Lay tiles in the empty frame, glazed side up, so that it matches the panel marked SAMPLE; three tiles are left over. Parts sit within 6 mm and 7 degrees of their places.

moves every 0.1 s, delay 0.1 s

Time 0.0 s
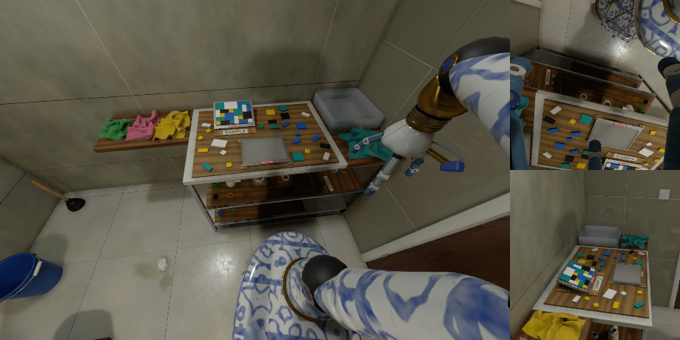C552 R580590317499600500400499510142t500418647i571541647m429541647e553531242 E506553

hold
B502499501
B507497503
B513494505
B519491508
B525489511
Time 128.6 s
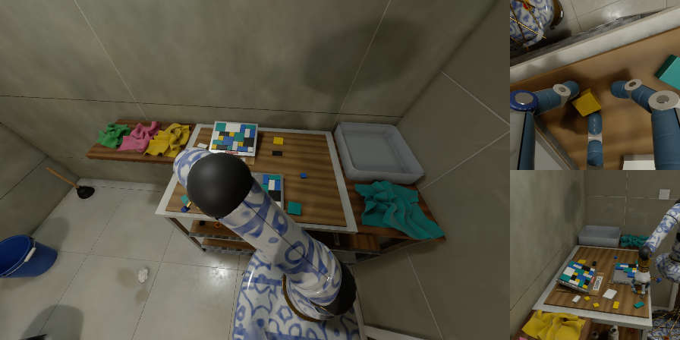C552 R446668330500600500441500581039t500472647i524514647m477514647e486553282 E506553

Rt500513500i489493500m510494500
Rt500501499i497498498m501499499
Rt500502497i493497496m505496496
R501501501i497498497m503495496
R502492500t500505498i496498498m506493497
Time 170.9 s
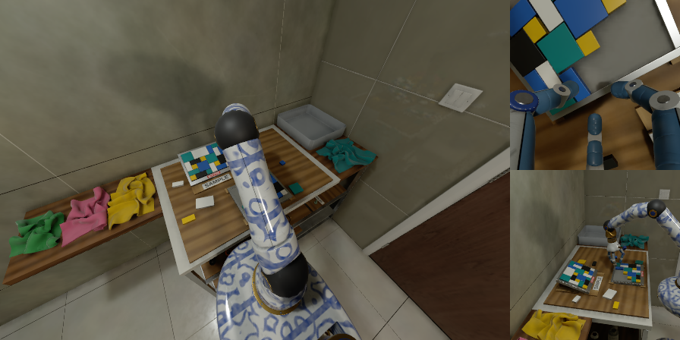C547 R493653391510598483415517549042t500471647i525515646m474515647e489557328 E470548

R495501554507498504500
R495503555507498504500
R495509553507498505500
R495517550507498505500
R496522544507499504500
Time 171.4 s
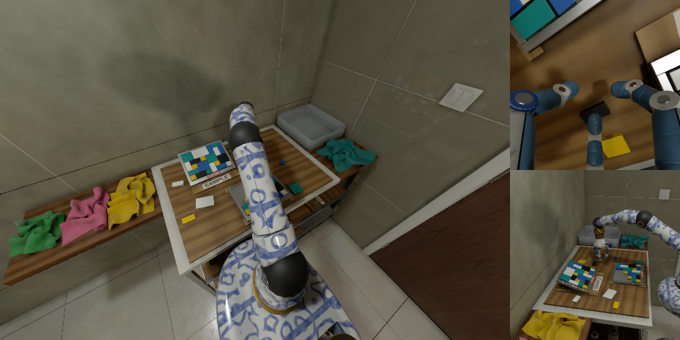C547 R490657420503600495412505547042t500471647i525515646m474515647e494576345 E470548

R497522533506499503500
R498516521
R499508509
hold
hold
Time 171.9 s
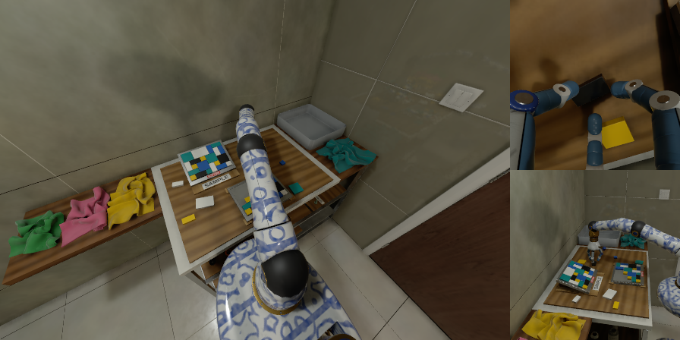C547 R489664430500600499412501547042t500471647i525515646m474515647e496588351 E470548

hold
R500505500
R500509500501500500500
R500512500
R500512500500501500500
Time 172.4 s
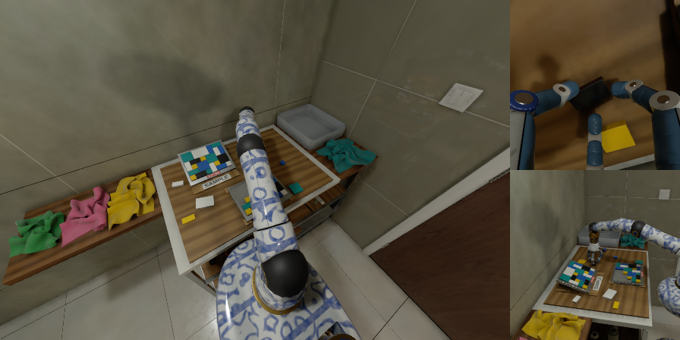C547 R489667430500600500412500547042t500471647i525515646m474515647e496588351 E470548

R500510500
R500507500
R500503500
hold
Ri501500501m501500500
hold
Rt500503500i499499501m503499500
Rt500509500i494496500m507496500
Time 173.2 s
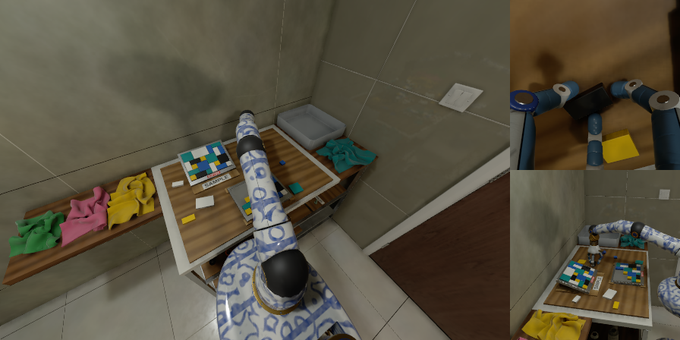C547 R489670430500600500412500547041t500471647i524514646m475515647e496590351 E470548

Rt500512500i490494500m510494500
Rt500512500i490494500m510494500
R501502501t500505500i489493500m502498500
Ri495497499m503497498
Rt500507497i494497497m507494496
